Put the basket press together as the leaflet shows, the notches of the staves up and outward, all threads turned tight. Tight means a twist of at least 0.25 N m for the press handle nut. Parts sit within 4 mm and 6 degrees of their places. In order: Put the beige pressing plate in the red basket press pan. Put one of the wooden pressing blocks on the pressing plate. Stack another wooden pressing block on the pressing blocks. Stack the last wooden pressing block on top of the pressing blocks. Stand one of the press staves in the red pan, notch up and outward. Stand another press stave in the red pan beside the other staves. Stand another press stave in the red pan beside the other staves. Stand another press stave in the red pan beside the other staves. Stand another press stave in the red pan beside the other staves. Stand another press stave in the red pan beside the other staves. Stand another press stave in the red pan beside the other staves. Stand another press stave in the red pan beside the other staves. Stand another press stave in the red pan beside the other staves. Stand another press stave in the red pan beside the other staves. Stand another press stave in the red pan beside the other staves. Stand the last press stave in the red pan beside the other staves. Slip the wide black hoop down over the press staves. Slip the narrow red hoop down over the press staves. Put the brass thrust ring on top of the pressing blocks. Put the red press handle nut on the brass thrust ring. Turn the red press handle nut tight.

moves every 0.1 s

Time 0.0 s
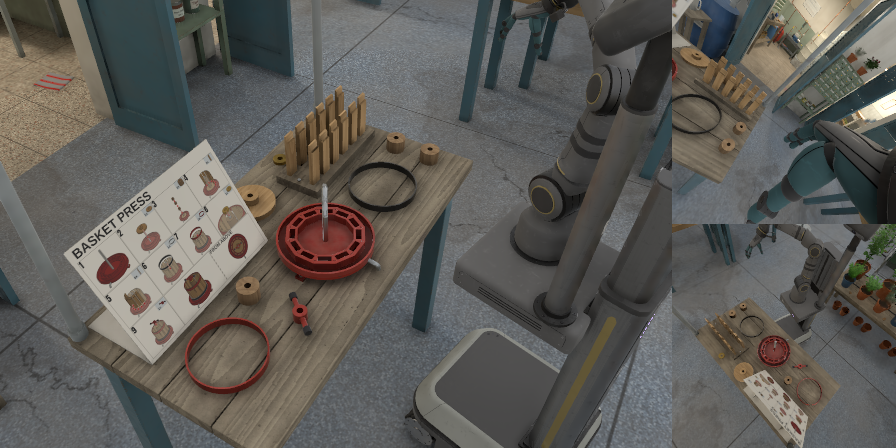C544 R614676582500600500427500568081t513490603i518589604m503590605e634651491

R500500501
R500497501
R500491501e500491500
R499482501e500482500
R499473501e500474500
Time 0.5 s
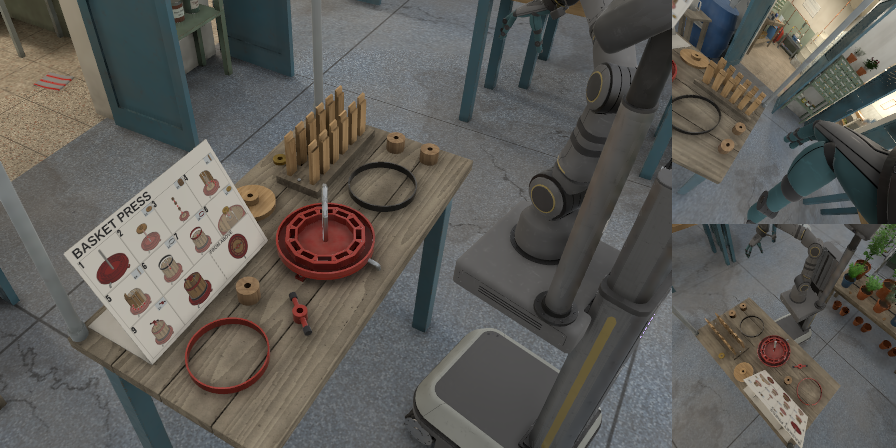C544 R615673582500600500427500568081t513490603i518589604m503590605e634649491

R499466501e499471502
R500467501e499471501
R500469501e499471501
R500471501e500471500
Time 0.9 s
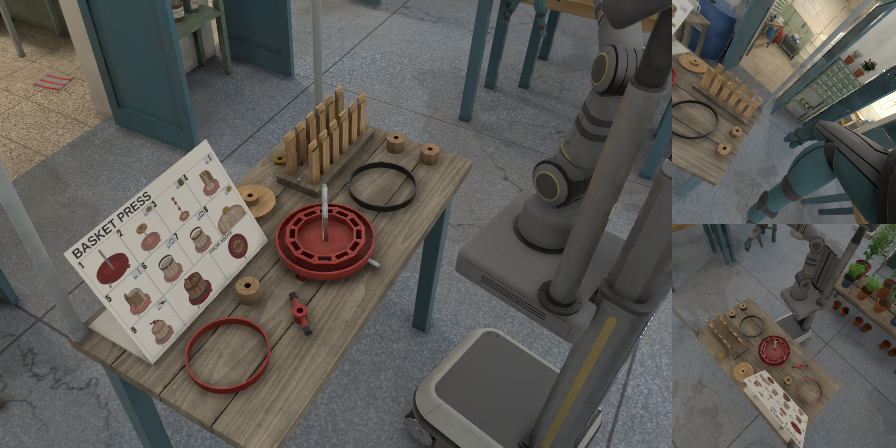C544 R615663582500600500427500568081t513490603i518589604m503590605e634640492

R499472501e500471500
R499474501e501471499
R499480501e501474498
R500488500e501483498
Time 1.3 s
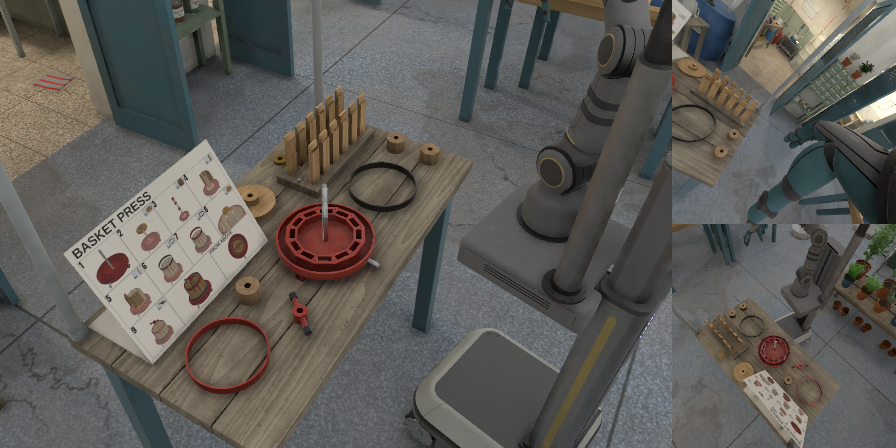C544 R614655582500600500427500568081t513490603i518589604m503590605e634631492

Re501491499
hold
hold
hold
B500501500
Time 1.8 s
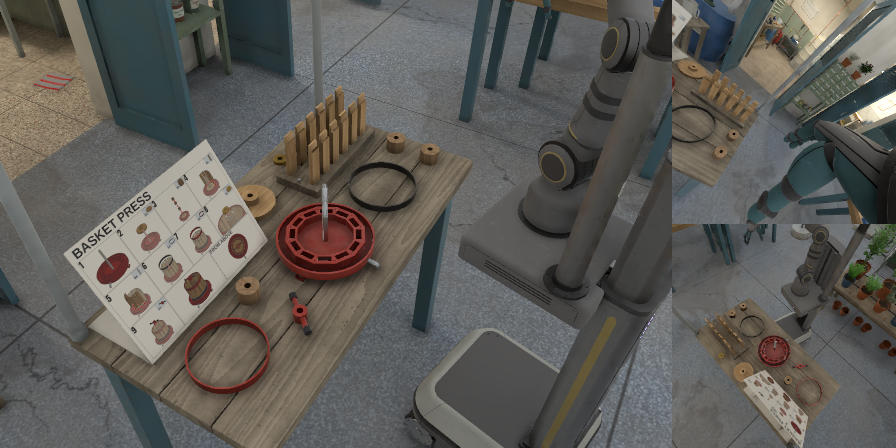C544 R615654582500600500427500568081t513490603i518589604m503590605e634628491

B501508500
B503520500
B506533500
B508545500
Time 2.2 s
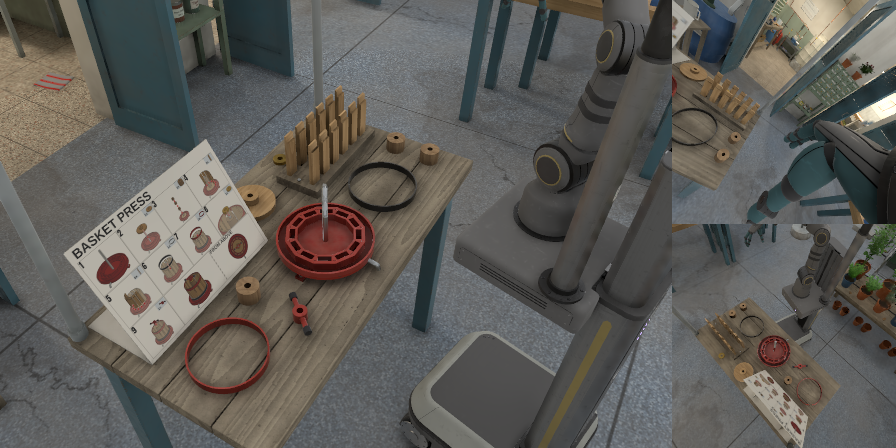C544 R610654578500600500427500568081t513490603i518589604m503590605e629628487

B510555500
B510563500
B511567500
B511569501
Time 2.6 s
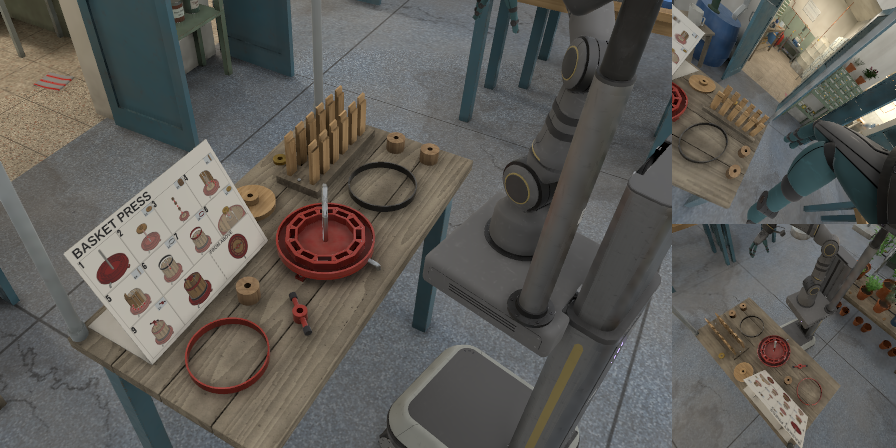C544 R590653563500600500427500568081t513490603i518589604m503590605e610628473

B512569501
B511566500
B510560500
B509551500
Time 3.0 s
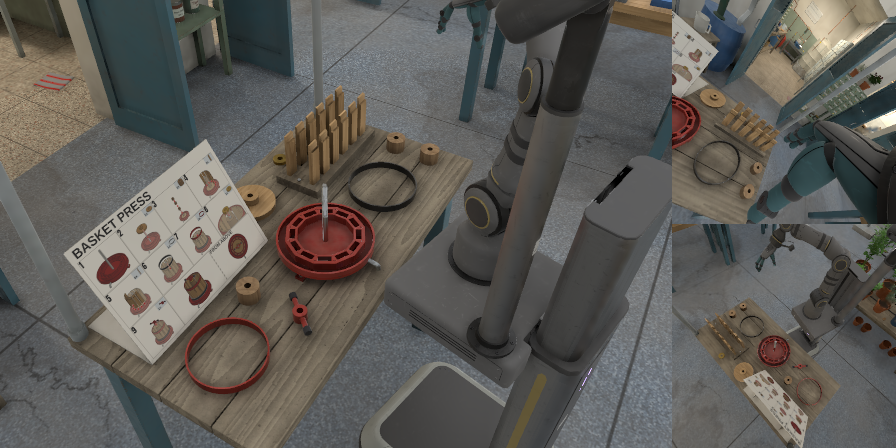C544 R569653546500600500427500568081t513490603i518589604m503590605e589628456

B507541500
R501500503 B505529500
B502516500
hold
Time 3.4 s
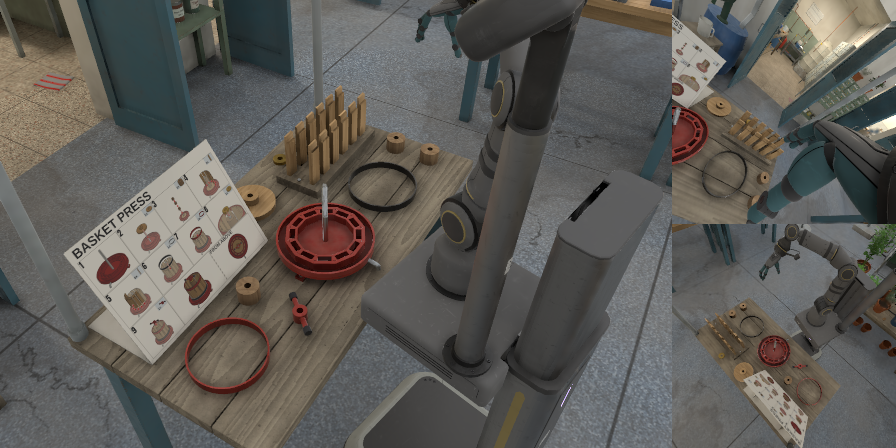C544 R558653538500600500427500568081t513490603i518589604m503590605e578628449

hold
hold
hold
R497501500
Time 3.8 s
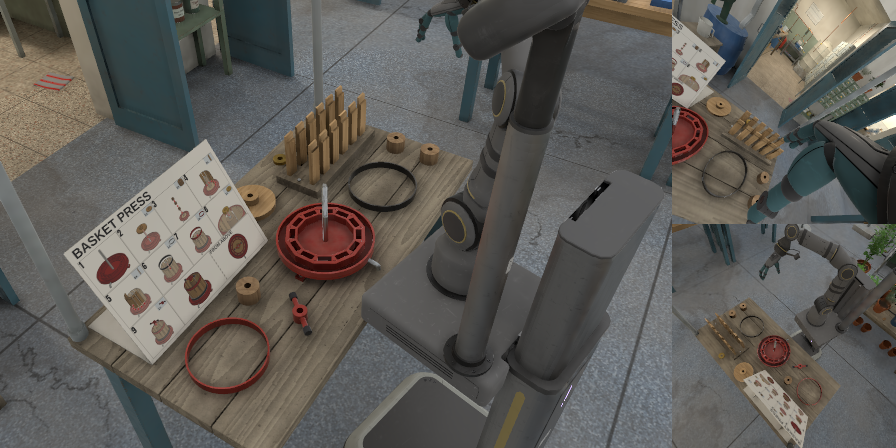C544 R559653539500600500427500568081t513490603i518589604m503590605e578628449

R490509500499500501500
R480519500498501502500
R466532499496501503500
R457541499495502504500
